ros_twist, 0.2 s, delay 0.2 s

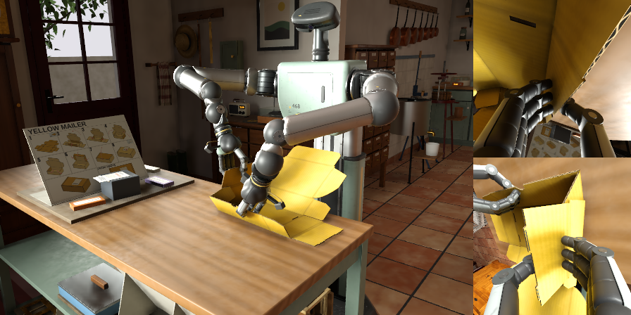R 452 -81 115, 3 46 -89, -8 -89 -46, 25, tips 0 -20 144, 23 23 146, 0 23 146, -23 23 146. L 569 44 50, -21 -54 -81, 97 0 -25, 0, tips 0 11 144, 23 -8 146, 0 -5 146, -23 -2 144. Base. Camera 1419 765 510, -72 -64 -25, -66 75 -3

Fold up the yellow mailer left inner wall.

right_twist: {linear: {x: -0.008, y: -0.103, z: 0.156}, angular: {x: 0.14, y: 0.02, z: -0.01}}
right_gripper: {position: 0.031}
right_thumb: {thumb_x: 0.000, thumb_y: -0.005, thumb_z: 0.000}
right_index: {index_x: 0.000, index_y: -0.003, index_z: 0.005}
right_middle: {middle_x: 0.000, middle_y: -0.004, middle_z: -0.005}
right_ring: {ring_x: 0.000, ring_y: 0.000, ring_z: 0.000}
left_twist: {linear: {x: -0.001, y: 0.006, z: 0.000}, angular: {x: 0.00, y: 0.00, z: 0.00}}
left_gripper: {position: 0.000}
left_thumb: {thumb_x: 0.000, thumb_y: 0.000, thumb_z: 0.000}
left_index: {index_x: 0.000, index_y: 0.000, index_z: 0.000}
left_middle: {middle_x: 0.000, middle_y: 0.000, middle_z: 0.000}
left_ring: {ring_x: 0.000, ring_y: -0.005, ring_z: 0.005}
cmd_vel: {linear: {x: 0.000, y: 0.000}, angular: {z: 0.00}}
